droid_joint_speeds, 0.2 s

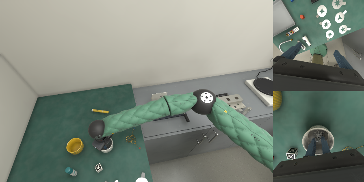R joints 101 25 -110 69 -76 79 -134, 974 -140 29, 0 0 -100, -8 -100 0, 19. L joints 121 46 -95 116 117 -97 71, 624 151 312, 0 0 -100, 0 -100 0, 110. Torso joints 576. Camera 675 26 834, 31 -58 -76, -89 -45 -2

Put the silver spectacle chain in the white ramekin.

[0.03, 0.00, 0.02, 0.00, 0.01, 0.04, 0.00, 0.83, 0.00, 0.00, 0.00, 0.00, 0.00, 0.00, 0.00, 0.00, 0.000]
